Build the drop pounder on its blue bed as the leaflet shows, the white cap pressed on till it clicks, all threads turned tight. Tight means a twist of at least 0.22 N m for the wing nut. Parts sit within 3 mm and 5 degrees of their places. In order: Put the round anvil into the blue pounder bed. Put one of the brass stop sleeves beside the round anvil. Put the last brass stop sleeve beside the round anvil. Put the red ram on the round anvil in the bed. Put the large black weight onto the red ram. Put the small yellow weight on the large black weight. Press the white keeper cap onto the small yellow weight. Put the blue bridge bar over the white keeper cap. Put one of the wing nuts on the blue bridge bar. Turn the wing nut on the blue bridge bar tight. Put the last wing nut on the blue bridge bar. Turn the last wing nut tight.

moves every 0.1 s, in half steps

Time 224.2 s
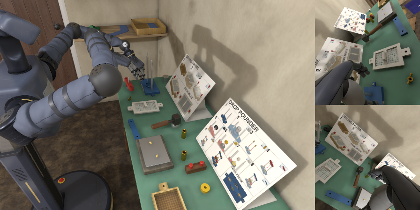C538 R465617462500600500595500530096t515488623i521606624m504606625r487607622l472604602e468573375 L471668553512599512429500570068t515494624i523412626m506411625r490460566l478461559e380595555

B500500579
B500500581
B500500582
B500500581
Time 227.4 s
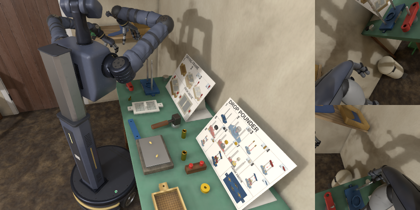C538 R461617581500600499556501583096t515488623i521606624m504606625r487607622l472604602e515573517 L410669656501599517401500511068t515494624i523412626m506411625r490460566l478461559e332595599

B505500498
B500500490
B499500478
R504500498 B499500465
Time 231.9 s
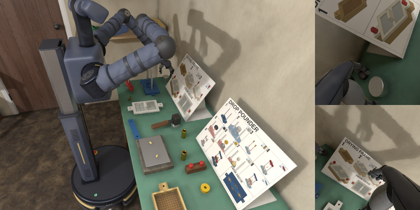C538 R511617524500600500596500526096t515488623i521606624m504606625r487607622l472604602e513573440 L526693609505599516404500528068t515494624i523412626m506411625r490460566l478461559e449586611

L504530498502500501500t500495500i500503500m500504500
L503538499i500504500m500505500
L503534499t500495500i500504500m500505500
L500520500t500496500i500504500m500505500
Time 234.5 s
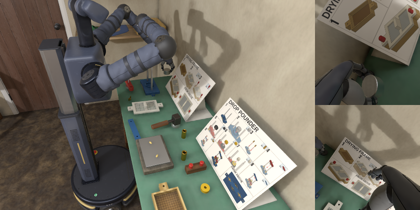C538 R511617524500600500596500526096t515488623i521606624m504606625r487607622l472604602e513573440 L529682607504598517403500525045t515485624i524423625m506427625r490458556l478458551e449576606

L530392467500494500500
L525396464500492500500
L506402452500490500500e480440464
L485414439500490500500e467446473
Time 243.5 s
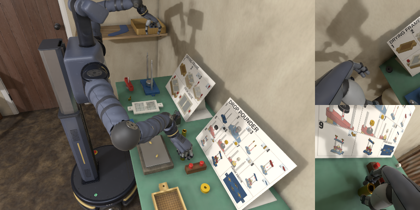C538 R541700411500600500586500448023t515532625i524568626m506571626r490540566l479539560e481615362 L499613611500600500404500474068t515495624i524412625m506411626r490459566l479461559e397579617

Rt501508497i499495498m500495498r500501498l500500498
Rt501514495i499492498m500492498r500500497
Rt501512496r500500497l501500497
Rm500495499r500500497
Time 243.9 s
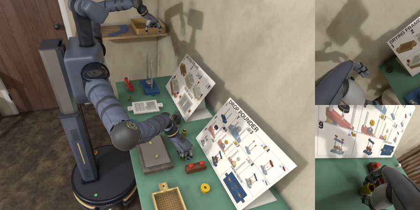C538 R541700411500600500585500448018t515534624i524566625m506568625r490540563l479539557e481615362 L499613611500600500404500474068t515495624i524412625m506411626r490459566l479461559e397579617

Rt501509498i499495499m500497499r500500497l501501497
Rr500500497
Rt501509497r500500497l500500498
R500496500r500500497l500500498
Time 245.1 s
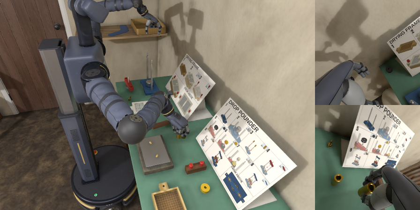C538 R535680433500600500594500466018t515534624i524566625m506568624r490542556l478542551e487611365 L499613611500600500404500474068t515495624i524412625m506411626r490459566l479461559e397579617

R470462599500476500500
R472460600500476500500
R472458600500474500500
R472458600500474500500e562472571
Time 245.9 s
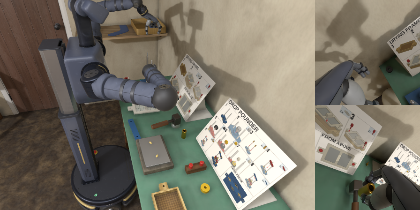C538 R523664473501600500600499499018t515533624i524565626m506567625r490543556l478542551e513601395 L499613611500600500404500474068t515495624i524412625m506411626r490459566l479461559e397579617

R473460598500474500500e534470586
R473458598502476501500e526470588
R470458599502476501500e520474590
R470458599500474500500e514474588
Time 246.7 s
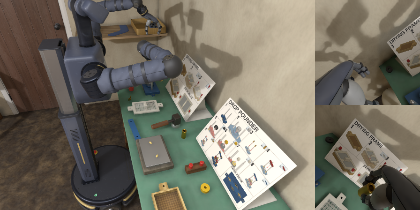C538 R511646518500600499593500538018t515533624i524565626m506567625r490543556l478542551e520590433 L499613611500600500404500474068t515495624i524412625m506411626r490459566l479461559e397579617

R471460597501474498500e490482578
R470460599503474499500e486484576
R473458598502476501500e482486576
R473458598500476500500e478486574
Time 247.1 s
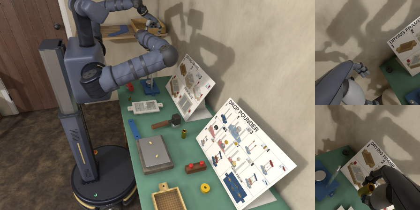C538 R505637540500600499584501554018t515533624i524565626m506567625r490543556l478542551e517586450 L499613611500600500404500474068t515495624i524412625m506411626r490459566l479461559e397579617

R471460597501476498500e476490574
R470460594503476499500e473492570
R476466581503478499500e473494559
R483474562503484499500e473484544
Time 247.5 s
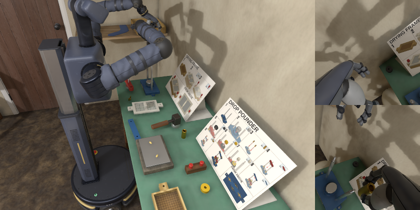C538 R499630559500600499574500568018t515533624i524565626m506567625r490543556l478542551e512584465 L499613611500600500404500474068t515495624i524412625m506411626r490459566l479461559e397579617

R491484534502492501500e482482522
Re494492506
hold
R502500497501500498500
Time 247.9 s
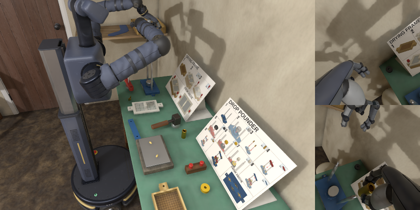C538 R498628562500600500572500569018t515533624i524565626m506567625r490543556l478542551e509582468 L499613611500600500403500474068t515495624i524412625m506411626r490459566l479461559e397579617

hold
R498502499
R493518496502500501500t502515495
R489538491503500502500
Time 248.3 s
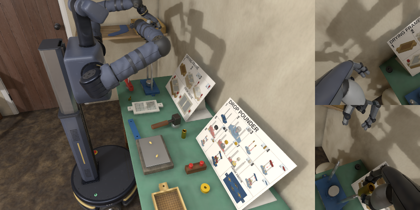C538 R498631561500600501572500569018t515533624i524565626m506567625r490543556l478542551e510583468 L498613611500600500403500474068t515495624i524412625m506411626r490459566l479461559e397579617

R494546491
R498546496
R500544500
R499544502501500503500
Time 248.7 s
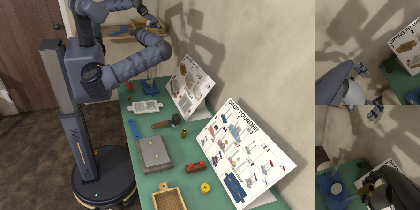C538 R497641561499600501572499569018t515533624i524565626m506567625r490543556l478542551e512588468 L499613611500600500404500474068t515495624i524412625m506411626r490459566l479461559e397579617

R500542500504500505500
R502540497509500508500e514524485
R504536493517500515500e522536471
R504532493523500524500e530550455
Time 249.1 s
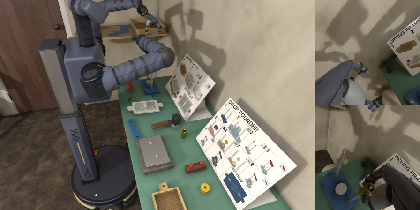C538 R497650560491599510572500569018t515533624i524565626m506567625r490543556l478542551e515594465 L499613611500600500403500474068t515495624i524412625m506411626r490459566l479461559e397579617

R506530494528500527500
R506532494528500527500
R506534494528500527500
R505538496525500525500
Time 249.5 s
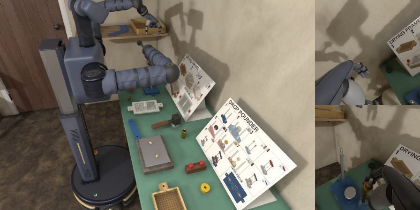C538 R497657560472591530572499569018t515533624i524565626m506567624r490543556l478542551e521608453 L499613611500600500403500474068t515495624i524412625m506411626r490459566l479461559e397580617

R505558496516500517500
R501582498e499560490
R500600500e493560503
R500604500e491564504
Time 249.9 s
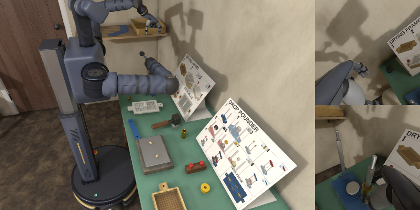C538 R497675560467588534572500569018t516533624i524565626m506567624r490543556l478542551e521622450 L499613611500600500404500474068t515495624i524412625m506411626r490459566l479461559e397579617

R501604498e487568502
R501596498e486562501
R501572498
R501546498
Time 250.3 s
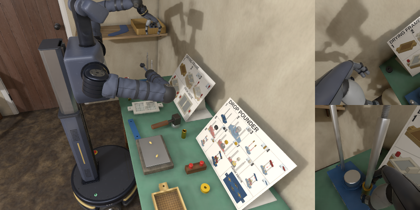C538 R498693560467588534572500569018t516533624i524565626m506567624r490543556l478542551e518635450 L499613611500600500404500474068t515495624i524412625m506411626r490459566l479461559e397579617

R501522498
hold
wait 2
L498500499
L496500502498498499500
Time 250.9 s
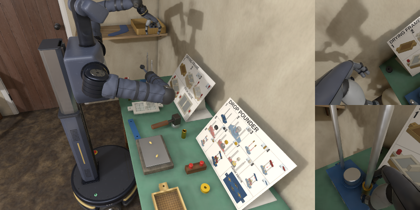C538 R497695560468588534572500569018t516533624i524565626m506567624r490543556l478542551e518637450 L498613611500600500403500474068t515495624i524412625m506411626r490459566l479461559e397579617

L492502505
R502500501t501515495i498491497m500495499 L488504509496498500500e487512502
L484504511496496500500e485516502
L482506510494496499500e482526506
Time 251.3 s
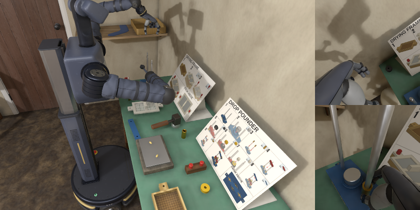C538 R498695560468588534572500569018t516533624i524565626m506567624r490543556l478542551e518637450 L496613613501600498404500472068t515495624i524412625m506411626r490459566l479461559e394583617

L480510509492496498500e480532506
L480514509492498498500e480534506
L482516506490498496500e483542508
R501500498 L484518500489500495500e488548509
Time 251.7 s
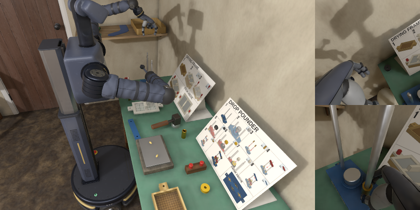C538 R498695560468588534572500569018t516533624i524565625m506567624r490543556l478542551e518637450 L492616614504600491405501470068t515495624i524412625m506411626r490459566l479461559e390591619

L488520493488502497500
L495522485488504497500
L502522478488508497500e510552511
L507520469489512498500e514550511
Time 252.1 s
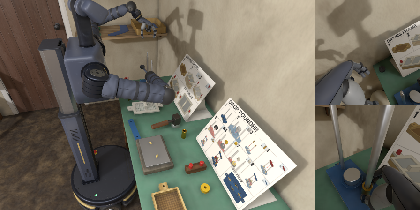C538 R498695560468588534572500569018t516533624i524565625m506567624r490543556l478542551e518637450 L491621611506598482404501473068t515495624i524412625m506411626r490459566l479461559e390603621

L512518461489514498500e526552511
L519516450492516498500e534554509
Re501498498 L525510445495518497500e543546510
L528504440497520498500e552534511
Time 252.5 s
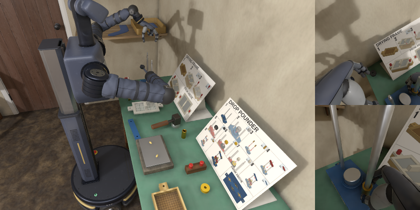C538 R498695560468588534572500569018t516533624i524565625m506567624r490543556l478542551e518637450 L494624602505597475401501484068t515495624i524412625m506411626r490459566l479461559e397613623

L528496431499524497500e559528508
L528492428501526498500e560520506
L527490430504524498500e562508503
L524486430507524497500e563500501
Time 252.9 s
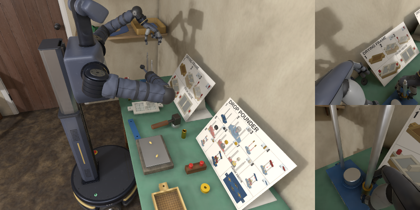C538 R498695560468588534572500569018t516533624i524565625m506567624r490543556l478542551e518636450 L500623587502597476400503502068t515495624i524412625m506411626r490459566l479461559e410617624

L518484432510524499500e561494500
L516482435513522498500e560486497
L514482438513520498500e554476496
L510484445513518498500e548476494
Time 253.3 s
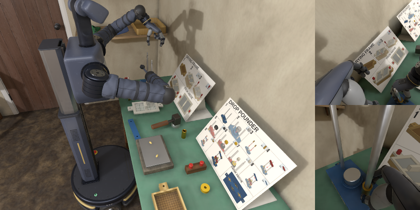C538 R498695560468588534572500569018t516533624i524565625m506567624r490543556l478542551e518637450 L503619573500599484402503519068t515495624i524412625m506411626r490459566l479461559e423614624

Rt500515495m500496499e501498498 L506484452515516498500e542476493
L505486458515514498500e535474493
L505488465513512498500e530476493
L503490472510510499500e523476493
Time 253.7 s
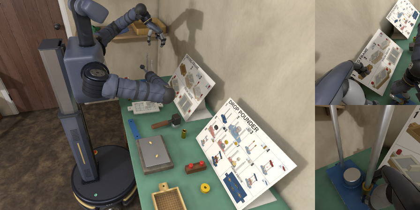C538 R497695560468588534572500569018t515533624i524565625m506567624r490543556l478542551e518636450 L504616564500600495404501529068t515495624i524412625m506411626r490459566l479461559e431609622

L501492479509508501500
L499494486507506500500
L501498491
hold
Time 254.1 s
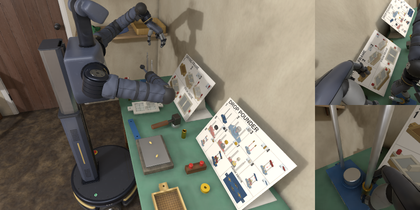C538 R498695560468588534572500569018t515533624i524565625m506567624r490543556l478542551e518636450 L504615561500600500406500533068t515495624i524412625m506411626r490459566l479461559e434606621

hold
hold
R501500498500500500500t500509497i499494498m500497499 Lt500493500i500506500m500507500
R501498498t500501500i500499500m500499500 Lt500488500i500512500m500512500
Rt500499500i500501500m500501500 Lt500488500i500512500m500512500
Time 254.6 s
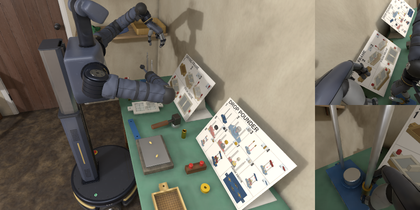C538 R498694560468588534572500569020t515532624i524566626m506567624r490543556l478542551e518636450 L504615561500600500406500533051t515486624i524421626m506420626r490459566l479461559e434606621

R500498500t500498500i500503500m500503500 Lt500497500i500501500m500502499
Rt500497500i500504500m500504500 Lt500490499i500504500m500505499r500500499l500499499
R501496498t500492500i500506500m500507501r500499501l500499501 Lt500501500i500501500m500501500r500500501l500500501
R514484485t500490500i500506500m500506501r500499502l500500503 Lt500494499i500506499m500506499r500500499l500500499
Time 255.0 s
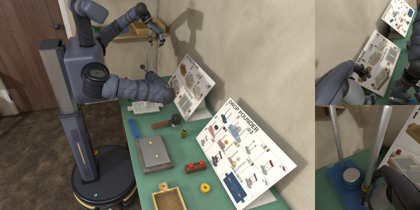C538 R498694560468588534572500569032t515526625i524572626m506573625r490542556l478541552e518636450 L504615561500600500406500533041t515480624i524425626m506425625r490459566l479461559e434606621

R528472466t500492500m500503501r500498506l500499504 Lt500501500i500501500m501500500r500500501l500500501
R533470445498502499500m500500501r500499504l501497504 L499498497t500493499i500504499m500503499r500500499l500500499
R536474430495504497500m500499500r500497504l501498504e515466437 L502498492t500502501i500499501m500499501r500500501l500500501
R533480415493506496500r500498503l501499504e513464426 L516498470500504500500i500499500
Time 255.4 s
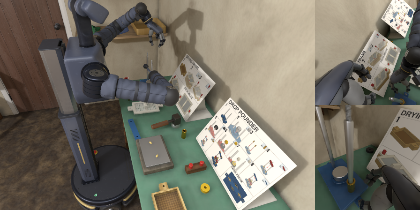C538 R506688547470590533574500567040t515520624i524575626m506574625r490540562l479539557e521630439 L505615560500600500406500534037t515478624i524427625m506426625r490460566l479461559e435606621

R534484403493508496500r500499503e507468415 L533500445500506500500
R535486397490510496500e502472409 L548500422500508500500
R536488395490510496500r500501501l500500501e495470412 L558500409501508498500
R533486396491510495500r500501501e489468411 L560500403501508498500
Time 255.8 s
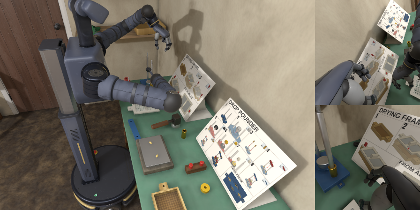C538 R513685525475592529579501562040t515520624i524575626m506574625r490540565l479539559e521624420 L516615543500600500408500539040t515481625i524426625m506426626r490459566l479461560e451604614

R532488398491510495500r500501501e483470410 L558500402500508500500
R531486399490510496500r500500501e477470411 L558500402500508500500
R532486398490510496500e471468414 L560500403500510500500
R534486399489508495500 L559498405499510497500
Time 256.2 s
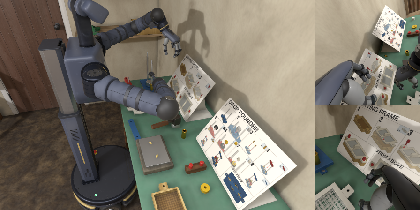C538 R520682503481595525583502555040t515520624i524575626m506574625r490540566l479539560e516618400 L528615522499600500411499546040t515481625i524426625m506426626r490459566l479461560e469600599

R534486399490508494500 L559500405499508497500e564486422
R532488398491510495500 L557506403499508497500e555484421
R532486398490510496500 L555512402498510499500
R534486399490510496500 L547526404500510500500
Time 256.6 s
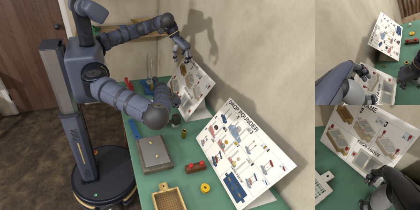C538 R526680483485597521587503550040t515520624i524575626m506574625r490540566l479539560e505613382 L539616504499600500414499551040t515481625i524426625m506426626r490459566l479461560e482598582

R534486399491510495500 L540544407500510500500
R534486399491510495500 L532562414499510497500
R533486400489510495500e434488443 L522574422499510497500
R533486400489510495500e436490451 L511586432498510499500
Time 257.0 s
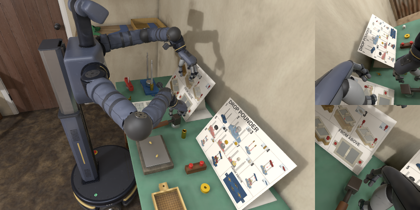C538 R535676458491599514591502542040t515520625i524575626m506574625r490540566l479539560e491611368 L546631482499600501418499558040t515481625i524426625m506426626r490459566l479461560e489603566

R534486399491510495500e433498456 L504594439498510499500
R534488399491510495500 L502598443498508499500
R534488399490510496500 L502598440498508499500e510546461
R534486399490510496500 L502596440498510499500e508526460
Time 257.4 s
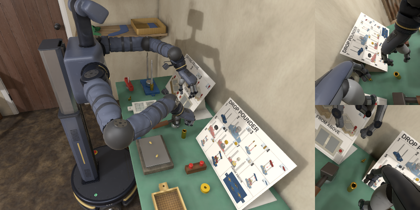C538 R542674436495600509594502535040t515520624i524575626m506574625r490540566l479539560e477611359 L546652469499600500423499563040t515481625i524426625m506426626r490459566l479461560e492613558

R534486399491510495500 L501596442499510497500e506524459
R534486399490510494500 L500596443499508497500e504538455
R532486402490510494500 L501598442500508500500
R528488416493508496500 L502596443500510500500
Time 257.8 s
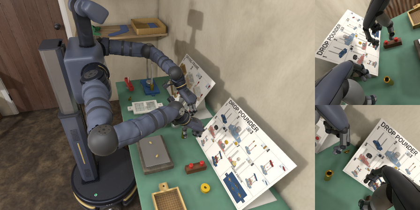C538 R549671414499600502596500528040t515520624i524575626m506574625r490540566l479539560e466613355 L547673457500600501427499568040t515481625i524426625m506426626r490459566l479461560e493621547

R523492436495506497500 L501594444500510500500
R512496465 L500580451498506499500
L500562462498504499500
L500534481
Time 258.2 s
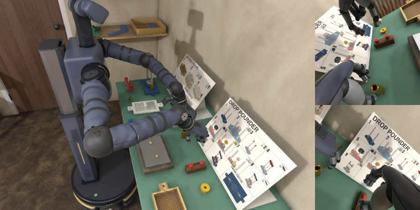C538 R551670408500600501596499526040t515520625i524575626m506574625r490540566l479539560e463614354 L547688447499600500430499572040t515481625i524426625m506426626r490459566l479461560e491631535

hold
hold
hold
R500500500 L499522502501502498500
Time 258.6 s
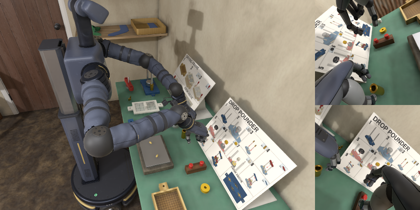C538 R551670408500600501596499527040t515520625i524575626m506574625r490540566l479539560e463614354 L547689447500600500430500572040t515481625i524426625m506426626r490459566l479461560e491632534

L497546501t500495500i500504501m500505500
L497554501500500500500t500494500i500504501m500506500
L497546501t500494500i500505500m500506500
L497528501t500495500i500507500m500506500
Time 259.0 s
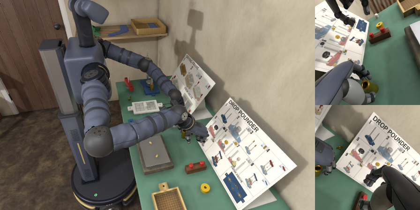C538 R551670408500600501596499527040t515520625i524575626m506574625r490540566l479539560e463614354 L546700447500600500431500572028t515474625i524431626m506432626r490459566l479461560e489637533

Lt500495500i500507500m500506500
L500500500t500495500i500507500m500506500
Lt500498499i500507499m500506499
Lt500498499i500503499m500502499
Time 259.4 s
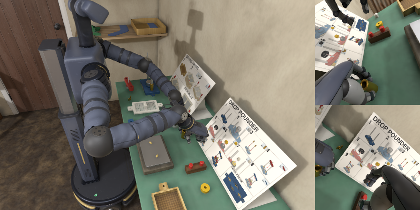C538 R551670408500600501596499527040t515520624i524575626m506574625r490540566l479539560e463614354 L546700447500600500431500572020t515473625i524438626m506438626r490459566l479461560e489638533

Lt500490497i499504498m500504498r500500499l500500499
Lt501483495i499506498m500505497r500500497l501500497
Lt502480494i499508497m500508496
Lr500500497l501499497
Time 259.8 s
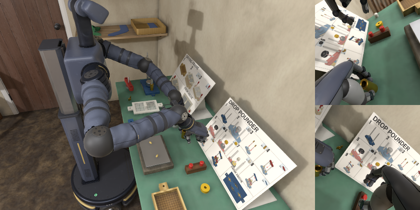C538 R551670408500600501596499527040t515520625i524575626m506574625r490540566l479539560e463614354 L546700447500600500431500572018t515470624i524438625m506437625r490460563l479461557e489638533

Lt502483495i498509497r500500497l501500497
Lr500500497l500500498
Lm499508497r500500497l500500498
hold
